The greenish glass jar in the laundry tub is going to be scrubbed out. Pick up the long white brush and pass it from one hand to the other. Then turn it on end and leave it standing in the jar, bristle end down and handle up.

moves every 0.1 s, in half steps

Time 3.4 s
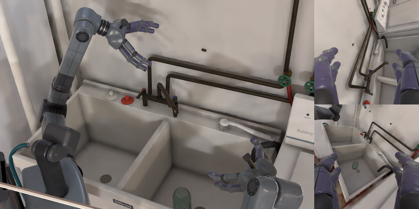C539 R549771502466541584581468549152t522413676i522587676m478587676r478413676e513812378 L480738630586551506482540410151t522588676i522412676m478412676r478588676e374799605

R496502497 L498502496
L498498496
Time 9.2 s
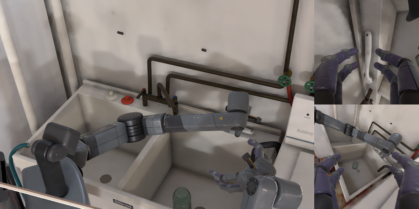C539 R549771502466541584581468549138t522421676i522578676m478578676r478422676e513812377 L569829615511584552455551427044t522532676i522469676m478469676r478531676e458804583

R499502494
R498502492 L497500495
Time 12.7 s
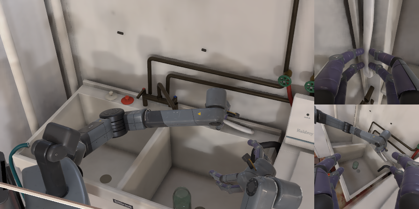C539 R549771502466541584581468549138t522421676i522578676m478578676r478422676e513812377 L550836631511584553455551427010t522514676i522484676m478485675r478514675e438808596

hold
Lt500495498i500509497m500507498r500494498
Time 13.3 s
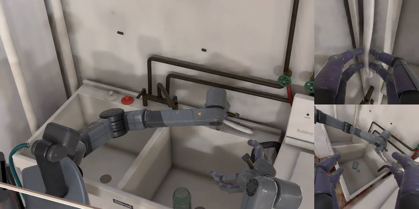C539 R549771501466541584581468549138t522421676i522578676m478578676r478422676e513812377 L550836630511584552455551427015t522516676i522482677m478484676r478516676e438808596

Lt500505500i500496500m500495500r500505500
Lm500495500r500505500
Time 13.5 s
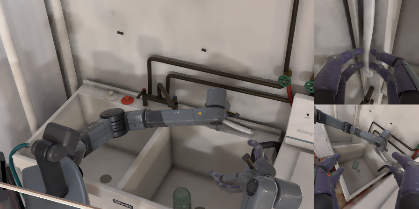C539 R549771502466541584581468549138t522421676i522578676m478578676r478422676e513812377 L550836631510585552454550427020t522519676i522480677m478481676r478519676e438808596

L500498496t500503500m500497500r500503500
Li500499499
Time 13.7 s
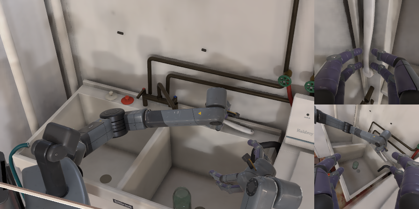C539 R549771502466541584581468549138t522421676i522578676m478578676r478422676e513812377 L550836631510585552455550427023t522521676i522479677m478479676r478521676e438808596

L499502498i500500499
L498506501t500495500i500506500m500504501r500496501
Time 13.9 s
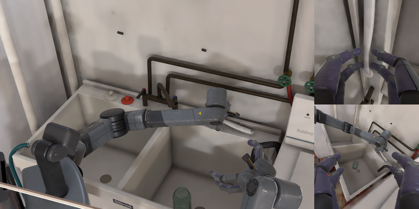C539 R549771501466541584581468549138t522421676i522578676m478578676r478422676e513812377 L550836631510585552455550427023t522521676i522479676m478479676r478521676e438808596

Li500505500m500504500r500496500
Lt500495500i500505500m500505500r500495500
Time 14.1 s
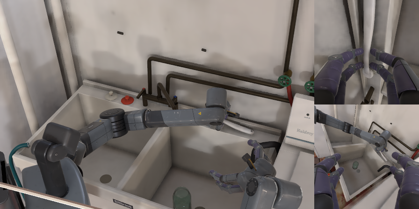C539 R549771502466541584581468549138t522421676i522578676m478578676r478422676e513812377 L550837631510585552455550427015t522517676i522483676m478482676r478518676e438808596

Lt500495500i500506500m500506500r500494500
Lt500499500i500501500
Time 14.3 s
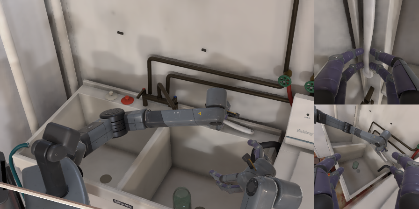C539 R549771501466541584581468549138t522421676i522578676m478578676r478422676e513812377 L550837631510585552455551427013t522516677i522483677m478483677r478516677e438808596

Lt500497498i500504498m500503498r500497498
Lt500494497i500509496m500508496r500493496
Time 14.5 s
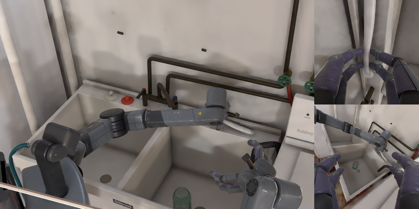C539 R549771501466541584581468549138t522421676i522578676m478578676r478422676e513812377 L550837631510585552455551427013t522516676i522483677m478483677r478516677e438808596

Lt500492497i500512495m500511495r500490495
hold
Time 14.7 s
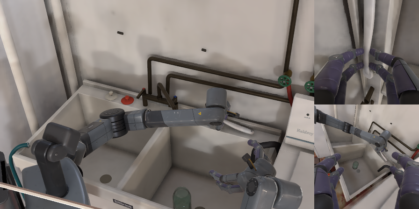C539 R549771502466541584581468549138t522421676i522578676m478578676r478422676e513812377 L550837631510585552454550427011t522515676i522484676m478484676r478515675e438808596

hold
R500504500500502504500t500506500i500495500m500495500r500505500 L497496495
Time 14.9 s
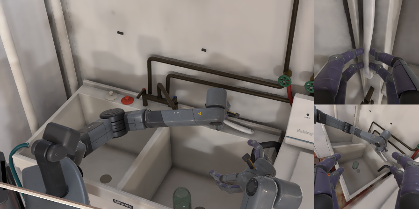C539 R549771502466541584581468549138t522421676i522578676m478578676r478422676e513812377 L550837631510585552455550427011t522514676i522484676m478484676r478515675e438808596

R503508505498506510500t500513500i500488500m500488500r500512500 L495492494r500491497
R505514513498510519500i500489500m500489500r500511500 L491484496
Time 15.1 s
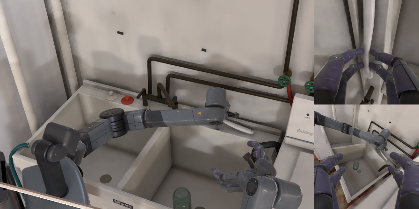C539 R550771503466541585583471547126t522428676i522573676m478573676r478427676e513812377 L550836631510585552455550427011t522515676i522484676m478484676r478515675e438808596

R506518520498514526500t500507500i500489500m500489500r500511500 L487478496
R506520524497518529500t500504500i500488500m500488500r500512500 L481470494
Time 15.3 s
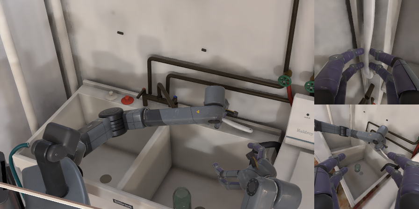C539 R551774506467538586589483542111t522434676i522564676m478564676r478436676e513813378 L548833631511585552454551427011t522515676i522484676m478484676r478515675e437808597

R507520526496518531500t500504500i500488500m500488500r500512500 L479466490
R507520526496518531500t500506500i500488500m500488500r500512500 L481464485499500498500
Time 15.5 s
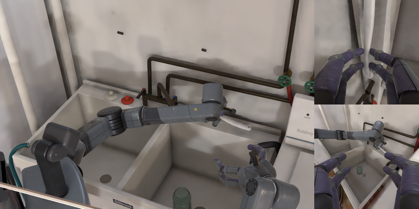C539 R551776510468536588593495536100t522437676i522556676m478556676r478444676e512814378 L546829630511585552455551427011t522515676i522484676m478484676r478515675e436807597

R507522526496518531500t500508500i500488500m500488500r500512500 L481466481498502496500
R507520526498518530500t500509500i500488500m500488500r500512500 L484470470497506495500
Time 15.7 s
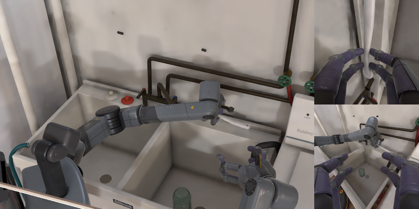C539 R553778513470534589595507530087t522443676i522549676m478549676r478451676e512815378 L544825628513585551455551427011t522514676i522484676m478484676r478515675e434806598

R507520526498520530500t500509500i500488500m500488500r500512500 L487472462495510494500
R506520524496520531500t500509500i500488500m500488500r500512500 L493476452494512492500e479496511
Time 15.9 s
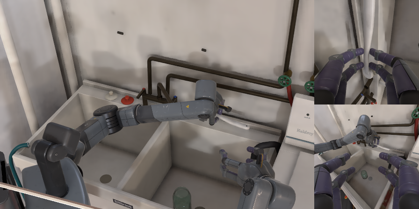C539 R553780517473532591596518522074t522448676i522542676m478542676r478458676e512816379 L543823623518586549453551428011t522514676i522484676m478484676r478515675e432806599

R506522524497518533500t500511500i500488500m500488500r500512500 L496480448493514490500
R507520526497518533500t500512500i500488500m500488500r500512500 L498482443492514488500
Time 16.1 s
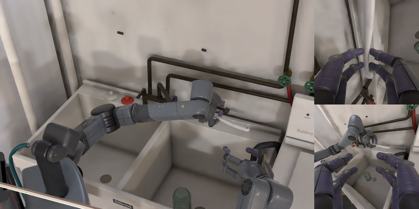C539 R554782520475530592594531516060t522456676i522534676m478534676r478466676e512817379 L543821617524586545451551429011t522514676i522484676m478484676r478515675e430806601

R508520525496518531500t500512500i500495500m500495500r500505500 L500482444489514488500
R507520526498518530500t500512500i500495500m500495500r500505500e516492535 L502482443489516488500
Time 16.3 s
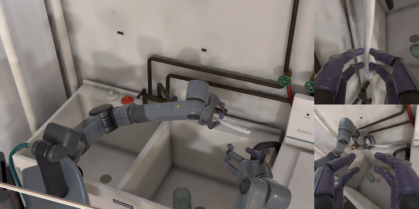C539 R555783523477530593591540510050t522462676i522530676m478530676r478470676e512818380 L544819613529586542450551430011t522514676i522484676m478484676r478515675e428807601

R507520526498520530500t500501500e516492535 L501482445492516488500
R507520526496520531500t500508498i500484496m500484496r500516496 L500482448492516488500
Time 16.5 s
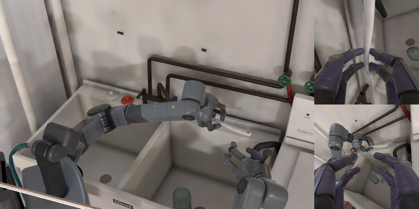C539 R556785526480528594586550503043t522467676i522529676m478529676r478471676e512817380 L544817607536586537448551431011t522514676i522484676m478484676r478515675e426807602

R507520526496518531500t500504500i500499500m500499500r500501500 L503480449491516487500
R507518526496518531500t500505500 L504484451489516488500
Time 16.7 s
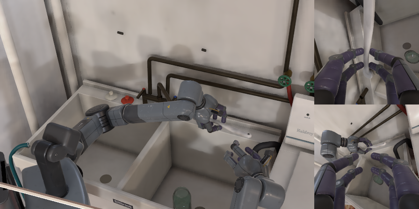C539 R557788530484528595577563495033t522471676i522523675m478523675r478477675e512818381 L545814600544585530447552433011t522514676i522484676m478484676r478515675e424807602

R507520526496520531500t500502501 L505482453489516488500
R507520526496520531500 L506482454492516488500
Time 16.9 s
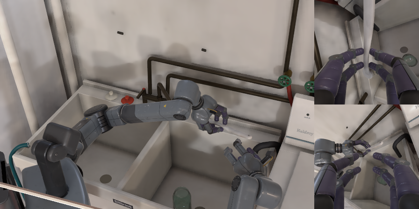C539 R558790534487528595569572488036t522472676i522527676m478527676r478473676e512818381 L546813595549584524445552434011t522514676i522484676m478484676r478515675e422808603

R507518526496518531500t500501500 L505484457492514488500
R507520526496518531500 L504486464493512490500
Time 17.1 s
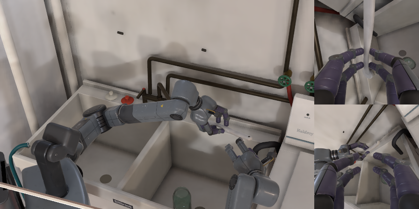C539 R559792537490529595558579482036t522472676i522527676m478527676r478473676e513817383 L546811591554582520444552436011t522514676i522484676m478484676r478515675e421808603

R507520528496518531500 L503492471494510492500
R507518528498518530500 L503494480497508495500
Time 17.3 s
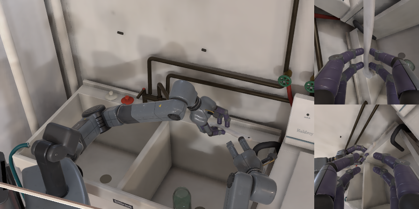C539 R560794541493529595547585477036t522473676i522527676m478527676r478473676e514817384 L547810588557581516443553437011t522514676i522484676m478484676r478515675e420809603

R507518526496520531500 L502496486498504496500
R506518524495518530500 L501498488
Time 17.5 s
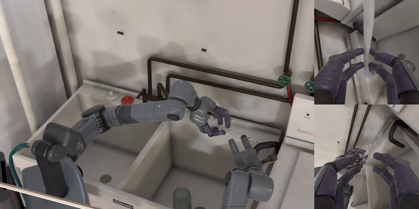C539 R561796544496530595534590473036t522473676i522527676m478527676r478473676e514817386 L547809587558580515443553437011t522514676i522484676m478484676r478515675e420809603

R506516521498516526500
R506514515498512519500 L498500496500502500500
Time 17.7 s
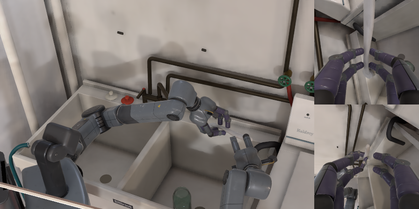C539 R562798547498531595524592470036t522473676i522527676m478527676r478473676e515817388 L547809587558580515443553437011t522514676i522484676m478484676r478515675e420809603

R502508508497508513500
R499504503499506507500
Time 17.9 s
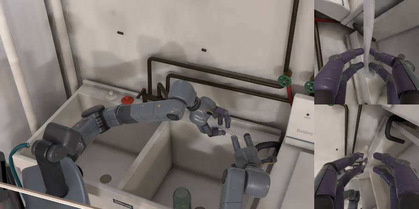C539 R562798548499532595520593469036t522473676i522527676m478527676r478473676e515817389 L547809587558580515443553437011t522514676i522484676m478484676r478515675e419809603

hold
hold
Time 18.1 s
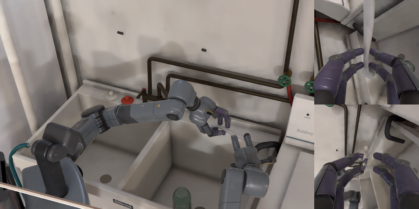C539 R562799548500532595519593468036t522473676i522527676m478527676r478473676e515817389 L547809587558580515443553437011t522514676i522484676m478484676r478515675e419809603

R502500495
Rt500501500i500499500m500499500r500501500
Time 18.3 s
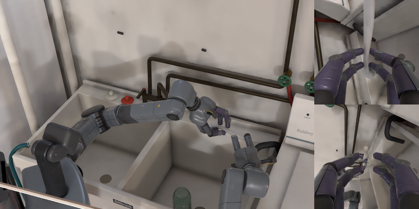C539 R562799548500532595519593469036t522473676i522527676m478527676r478473676e515817389 L547809587558580515443553437011t522514676i522484676m478484676r478515675e419809603

R499502503t500504499i500494498m500494498r500506498
R499506512500498500500t500501500i500499500m500499500r500501500
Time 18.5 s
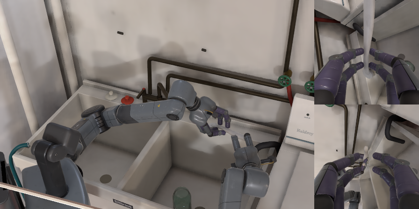C539 R562799549500532595519593469033t522474676i522526676m478526676r478474676e515817390 L547809587558580515443553437011t522514676i522484676m478484676r478515675e419809603

R500510522501498502500t500505498i500493498m500493498r500507498e519486562
R503514532t500499501i500501501m500502501r500498501e518488570
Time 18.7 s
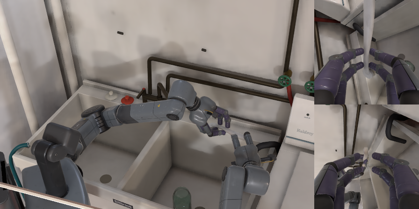C539 R562800553499532595519593469027t522477675i522522675m478522675r478478675e516816392 L547809587558580515443553437011t522514676i522484676m478484676r478515675e419809603

R499514534499500503500t500499501i500502501m500502501r500498501 Li500512495m500511495r500492497
R498512530t500502501i500499501m500499501r500501501
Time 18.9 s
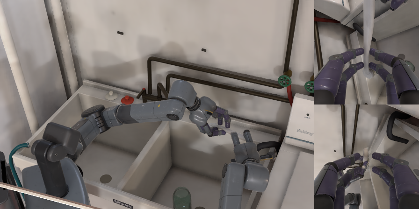C539 R562801557498533594518593468031t522475676i522524676m478525676r478475676e517816396 L547809587558580515443553437011t522515676i522484676m478484675r478515675e419809603

R499508521t500504499i500495499m500495499r500505499
R499506512t500514495i500479493m500479493r500521493
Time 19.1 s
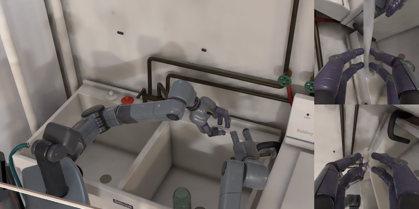C539 R562802559498533594518593468023t522479675i522520675m478521675r478479675e517816398 L547809587558580515443553437011t522515676i522484676m478485675r478515675e419809603

Rt500504499i500495499m500495499r500505499
Rt500511497i500486495m500486495r500514495
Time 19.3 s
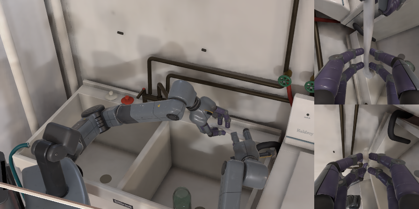C539 R563802560498533594518593468013t522483674i522515674m478512673r478488673e517817399 L547809587558580515443553437011t522515676i522484676m478485675r478515675e419809603

Rt500496502i500508503m500509504r500491504
Rt500495502i500506503m500503504r500497504
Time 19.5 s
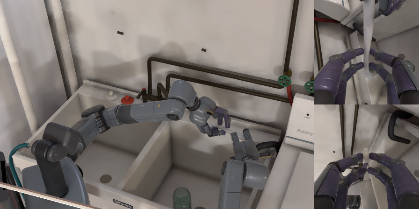C539 R563802560498533594518593468016t522482675i522517675m478513674r478487674e517817399 L547809587558580515443553437011t522515676i522484676m478485675r478515675e419809603

Rm500503504r500497504
Rm500497501r500503501
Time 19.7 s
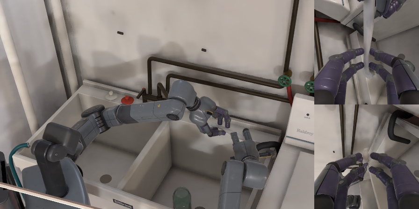C539 R563802560498533594518593468022t522479676i522520676m478514676r478486676e517817399 L547809587558580515443553437011t522515676i522484676m478485675r478515675e419809603

Rm500494500r500506500
Rm500494500r500506500
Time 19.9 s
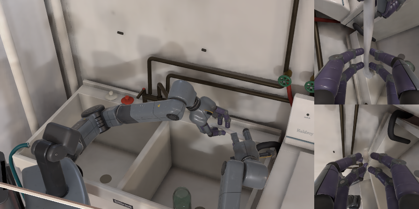C539 R563802560498533594518593468022t522479676i522520676m478512676r478488676e517817399 L547809587558580515443553437011t522515676i522484676m478485675r478515675e419809603

Rm500494500r500506500
Rt500507498i500490497m500492496r500508496
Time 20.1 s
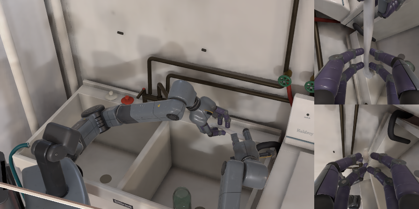C539 R563802560498533594518593468022t522479676i522520676m478509677r478492677e517817399 L547809587558580515443553437011t522515676i522484676m478485675r478515675e419809603

Rt500520492i500472487m500475486r500525486
Rt500505500i500495500m500498500r500502500
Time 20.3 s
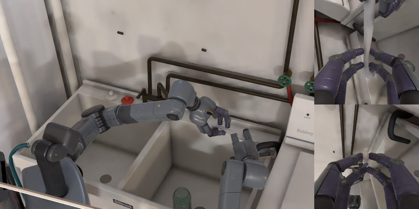C539 R562802560498533594518593468010t522484675i522513674m478507675r478493675e517817399 L547809587558580515443553437011t522515676i522484676m478485675r478515675e419809603

Rt500505499i500493498m500490496r500510496
Rt500517492i500475488m500473485r500527485
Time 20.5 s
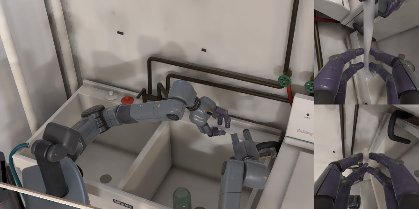C539 R563802560498533594518593468012t522484676i522514675m478508676r478492676e517817399 L547809587558580515443553437011t522515676i522484676m478485675r478515675e419809603

Rt500528484i500459474m500458470r500542470
Rt500530482i500458472m500457468r500543468
Ri500458473m500456469r500544469
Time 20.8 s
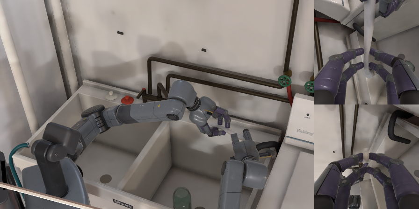C539 R563802560498533594518593468008t522486674i522513674m478506675r478494675e517817399 L547809587558580515443553437011t522515676i522484676m478484675r478515675e419809603

Rt500529484
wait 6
Lt500496499i500506498m500505499r500496499
Lt500501500i500501500m500501500r500499500
Lt500501500i500498500m500499500r500501500
Lt500503500i500497500m500497500r500503500
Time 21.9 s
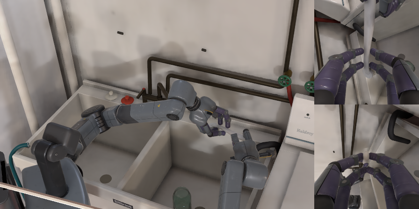C539 R563802560498533594518593468008t522486674i522513674m478506675r478494675e517817399 L547809587558580515443553437015t522517676i522483676m478483676r478517676e419809603

R500498496 Lt500503499i500496499m500496499r500504499
Lt500508500i500493500m500492500r500508500
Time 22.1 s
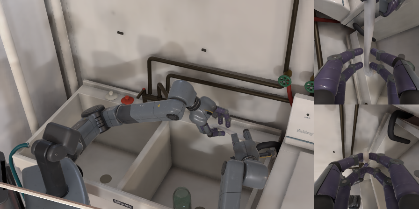C539 R563802560498533594518593468008t522486674i522513674m478506675r478494675e517816399 L547809587558580515443553437019t522519676i522481676m478481675r478519675e419809603

Lt500507500i500493500m500494500
hold
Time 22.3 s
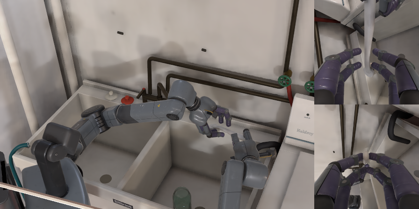C539 R563802560498533594518593468008t522486674i522513674m478506675r478494675e517816399 L547809587558580515443553437028t522524676i522477676m478477676r478523676e419809603

Lm500498500
Lr500501500
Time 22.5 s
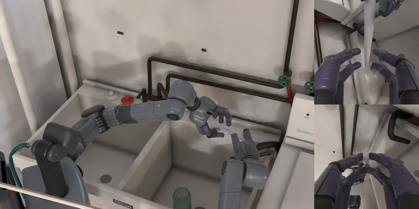C539 R563802560498533594518593468008t522486674i522513674m478506675r478494675e517816399 L547809587558580515443553437031t522525676i522475676m478475676r478525676e419809603

L497496495t500508500i500492500m500491500r500508500
L490488494t500516500i500484500m500484500r500517500
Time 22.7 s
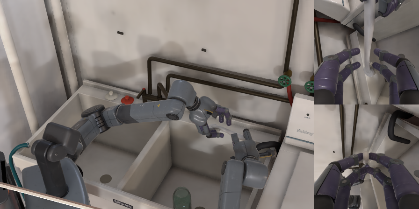C539 R563802560498533594518593468008t522486674i522513674m478506675r478494675e517816399 L547809587558580515443553437040t522530676i522471676m478471676r478529676e419809603

R494502496499498498500 L480474492t500523500i500477500m500477500r500523500e480486508
R486506498497498495500 L469456491t500525500i500474500m500474500r500526500e474482511
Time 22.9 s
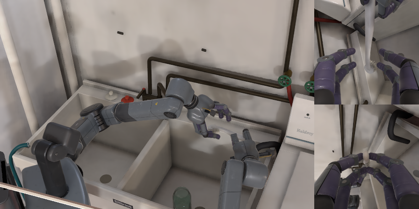C539 R562803560498534594520592467008t522486674i522513674m478506675r478494675e517816399 L544805587558580515443553437070t522546676i522456676m478456676r478544676e418807604

R474512502495496489500 L460442496504504500500t500520500i500478500m500478500r500522500e471476513
R462520504489492483500 L452434507507510501500
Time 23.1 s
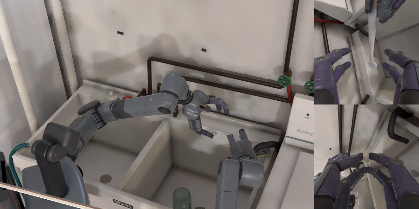C539 R560804560498536593523591466008t522486674i522513674m478506675r478494675e518816399 L541800587558580515442554439093t522557676i522444676m478444676r478555676e416805605

R450524508485490479500 L448428518511514499500
R444526509481488476500 L445426528513518498500
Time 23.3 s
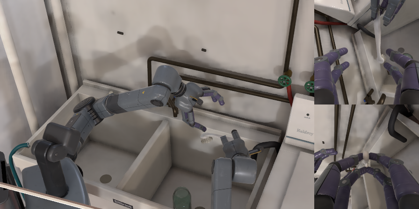C539 R553808562498543590534585460008t522486674i522513674m478506675r478494675e518815399 L534790590560578515439558446103t522561676i522439676m478439676r478561676e412801606

R439526509480488474500 L443426534515522499500
R441528508480488474500 L443424534515522499500
